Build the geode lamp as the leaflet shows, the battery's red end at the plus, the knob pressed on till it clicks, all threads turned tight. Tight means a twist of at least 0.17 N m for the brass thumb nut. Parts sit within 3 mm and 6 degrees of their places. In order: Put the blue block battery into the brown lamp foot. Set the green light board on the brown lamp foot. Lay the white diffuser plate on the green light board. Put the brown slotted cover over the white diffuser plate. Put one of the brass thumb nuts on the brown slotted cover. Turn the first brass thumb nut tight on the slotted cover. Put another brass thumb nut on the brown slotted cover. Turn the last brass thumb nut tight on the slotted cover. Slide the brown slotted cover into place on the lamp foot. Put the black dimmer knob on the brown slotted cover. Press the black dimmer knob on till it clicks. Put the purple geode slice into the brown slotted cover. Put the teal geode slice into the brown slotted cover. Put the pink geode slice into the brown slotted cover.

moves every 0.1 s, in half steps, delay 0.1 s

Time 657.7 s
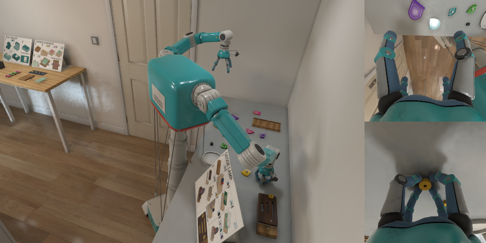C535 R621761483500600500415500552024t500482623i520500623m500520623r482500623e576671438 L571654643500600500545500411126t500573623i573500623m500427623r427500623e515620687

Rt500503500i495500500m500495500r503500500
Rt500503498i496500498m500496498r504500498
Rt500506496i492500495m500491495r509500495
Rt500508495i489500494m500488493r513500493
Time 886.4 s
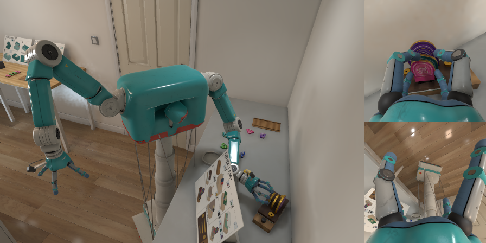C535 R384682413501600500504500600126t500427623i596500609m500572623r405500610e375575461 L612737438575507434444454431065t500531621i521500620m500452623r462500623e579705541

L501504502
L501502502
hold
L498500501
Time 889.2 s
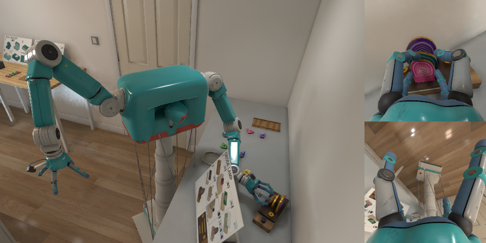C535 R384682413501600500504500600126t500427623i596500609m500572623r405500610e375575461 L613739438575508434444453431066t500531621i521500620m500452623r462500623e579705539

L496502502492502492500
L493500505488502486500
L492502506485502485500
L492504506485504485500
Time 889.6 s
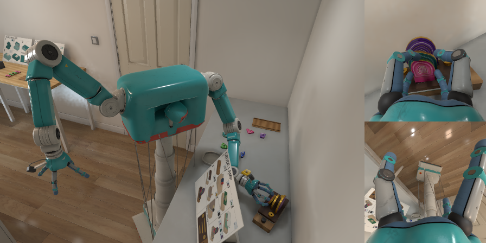C535 R384682413501600500504500600126t500427623i596500609m500572623r405500610e375575461 L612739438575500433441453434065t500531621i521500620m500452623r462500623e578706538

L492506506485504485500
L492508506488502488500
L493508503495502493500
L494508502
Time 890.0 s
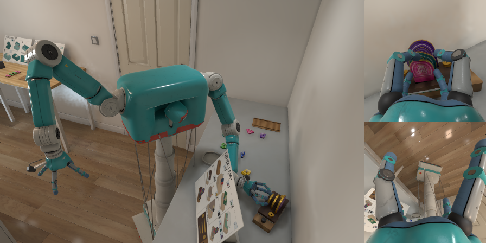C535 R384682413501600500504500600126t500427623i596500609m500572623r405500610e375575461 L610739439572485433435453441067t500531621i521500620m500450623r465500623e575706535

L502498499
hold
hold
hold
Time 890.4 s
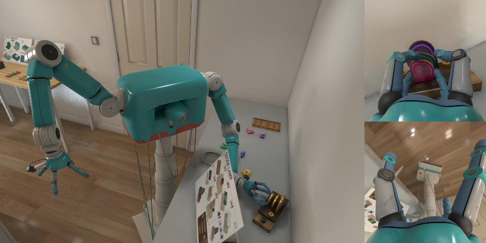C535 R384682413501600500504500600126t500427623i596500609m500572623r405500610e375575461 L610739439572484432434453441067t500531621i521500620m500450623r465500623e576706535

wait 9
L499498498
L499488498
L501478497
L501478497503498501500
L502486499506498504500
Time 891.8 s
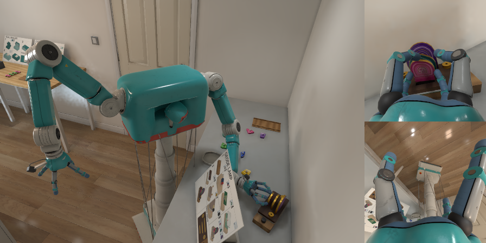C535 R384682413501600500504500600126t500427623i596500609m500572623r405500610e375575461 L610737439572484432434454441066t500531621i521500620m500452623r462500623e576706536

L502488499
L502488499503498501500
hold
L500496500
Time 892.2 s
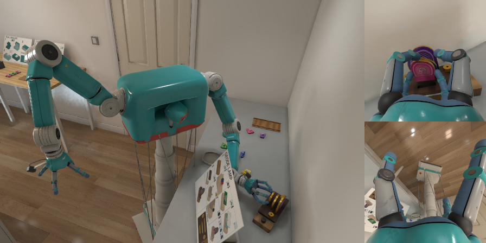C535 R384682413501600500504500600126t500427623i596500609m500572623r405500610e375575461 L611735438573488433436454439066t500531621i521500620m500452623r462500623e577706538

hold
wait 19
L501496502502500504500
L501498502506500508500
L502500504512498512500
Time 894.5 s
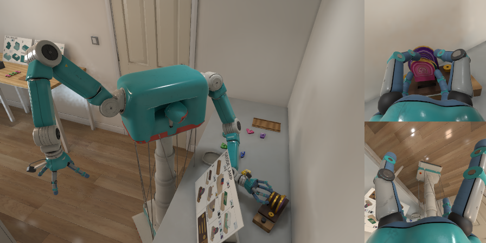C535 R384682413501600500504500600126t500427623i596500609m500572623r405500610e375575461 L611735438573490433437454438066t500531621i521500620m500452623r462500623e577706538

L503502503515498515500
L503506501513498516500
L501508502508498510500
L500508500504500505500
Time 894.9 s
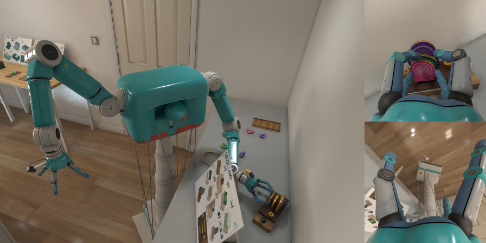C535 R384682413501600500504500600126t500427623i596500609m500572623r405500610e375575461 L612737439575505434443453432065t500531621i521500620m500452623r462500623e577706541

L500504500
L500500500
L498500501
L498500501
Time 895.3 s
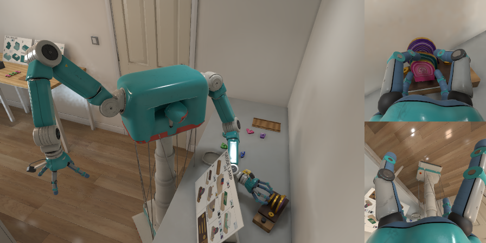C535 R384682413501600500504500600126t500427623i596500609m500572623r405500610e375575461 L612738438574507433443454432065t500531621i521500620m500452623r462500623e577706541

L500500500
L500502500
hold
L499502503
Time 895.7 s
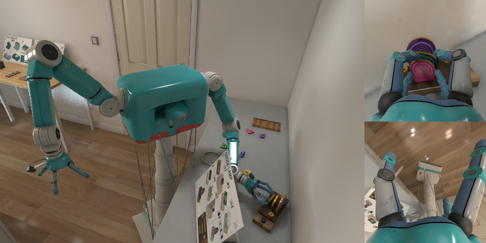C535 R384682413501600500504500600126t500427623i596500609m500572623r405500610e375575461 L612739438574506433443453432066t500531621i521500620m500452623r462500623e577706541

L501504502
L500498500
hold
hold
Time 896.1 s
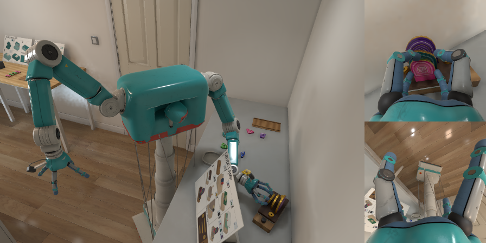C535 R384682413501600500504500600126t500427623i596500609m500572623r405500610e375575461 L612739438574507433443453432065t500531621i521500620m500453623r462500623e577706541

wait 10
L501498502
L503498501
L504498498502498499500
L503498497
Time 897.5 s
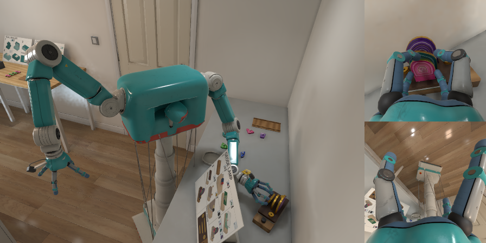C535 R384682413501600500504500600126t500427623i596500609m500572623r405500610e375575461 L612739438574507433443454432065t500531621i521500620m500453623r462500623e577706541

L502498495
L503498497
L501498497497500499500
L498502501493502494500
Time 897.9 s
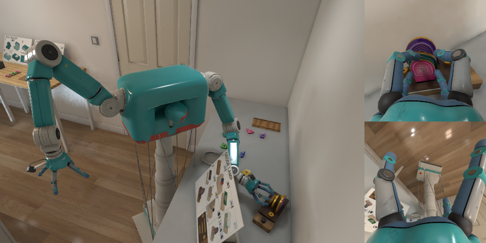C535 R384682413501600500504500600126t500427623i596500609m500572623r405500610e375575461 L613739437575507434444454431065t500531621i521500620m500453623r462500623e577706539

L493502505488502488500
L490502506487502484500
L490504506487504484500
L492508506485504485500
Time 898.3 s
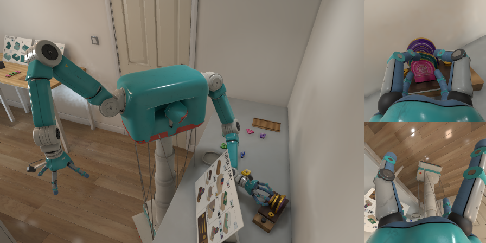C535 R384682413501600500504500600126t500427623i596500609m500572623r405500610e375575461 L612739438574496433439454435065t500531621i521500620m500452623r462500623e576707538

L492508506486504486500
L502498499503500501500
hold
hold
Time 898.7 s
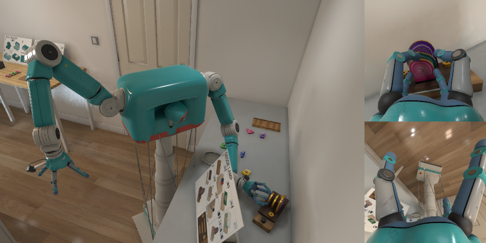C535 R384682413501600500504500600126t500427623i596500609m500572623r405500610e375575461 L610739439572487432435454440067t500531621i521500620m500451623r465500623e575707536

hold
hold
hold
hold
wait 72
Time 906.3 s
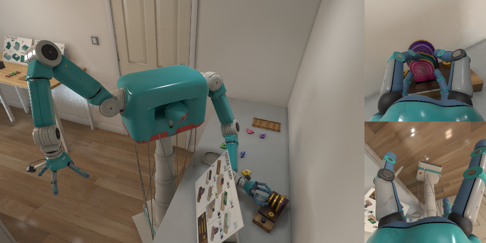C535 R384682413501600500504500600126t500427623i596500609m500572623r405500610e375575461 L611739438573488432436454439066t500531621i521500620m500451623r464500623e575707536

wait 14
L500496500
L500494500
L499492503504498500500
L499492503510498498500
L496494502512498497500
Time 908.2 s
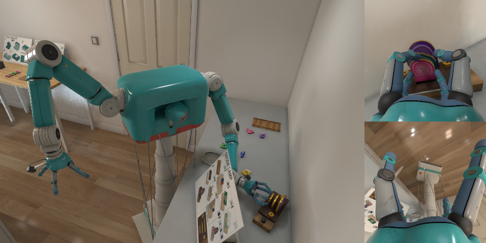C535 R384682413501600500504500600126t500427623i596500609m500572623r405500610e375575461 L611738439573490433436456437065t500531621i521500620m500452623r462500623e575707537

L496498502510498498500
L498498501506498500500
hold
hold
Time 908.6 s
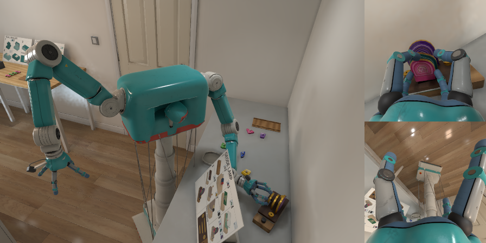C535 R384682413501600500504500600126t500427623i596500609m500572623r405500610e375575461 L610738438574494433437461433065t500531621i521500620m500452623r462500623e575707538

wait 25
L499498503
L499498503501500502500
L499500503
L499502503
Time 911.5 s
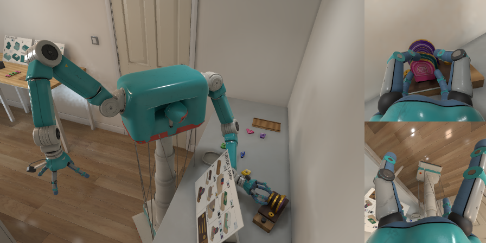C535 R384682413501600500504500600126t500427623i596500609m500572623r405500610e375575461 L610738439574495433437460433065t500531621i521500620m500452623r462500623e575707539

L500502500
L503500497
hold
L502502499497502497500
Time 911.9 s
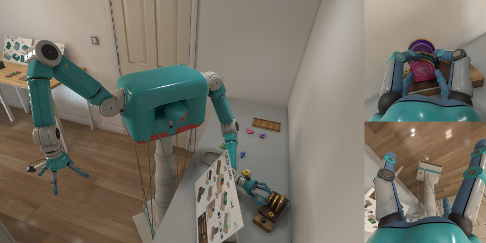C535 R384682413501600500504500600126t500427623i596500609m500572623r405500610e375575461 L610739439574495433437460433065t500531621i521500620m500452623r462500623e575707538

L502502499
hold
L502500499499500498500
hold
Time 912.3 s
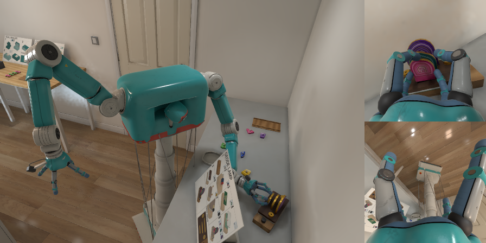C535 R384682413501600500504500600126t500427623i596500609m500572623r405500610e375575461 L610739439573493432436460435065t500531621i521500620m500452623r463500623e575707538

hold
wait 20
L502500499499498498500
L502500499498498496500
L502502499496498495500
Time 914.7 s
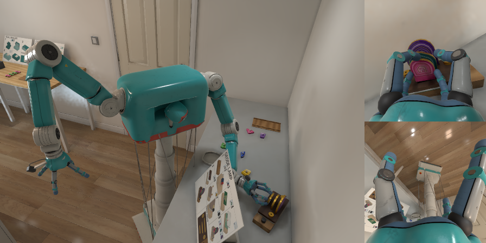C535 R384682413501600500504500600126t500427623i596500609m500572623r405500610e375575461 L610739439574492433436460435065t500531621i521500620m500452623r463500623e575707538

L500504500495500493500
L498506501494500492500
L497508503492500490500
L499508503492502490500
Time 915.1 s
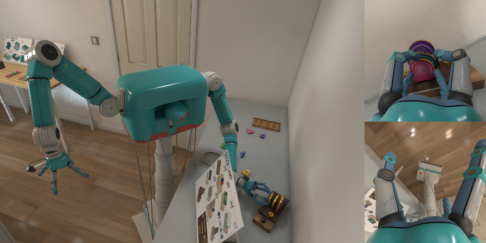C535 R384682413501600500504500600126t500427623i596500609m500572623r405500610e375575461 L610739439573487433434460436066t500531621i521500620m500451623r465500623e574707536

hold
L502506499
Lr506500498
hold
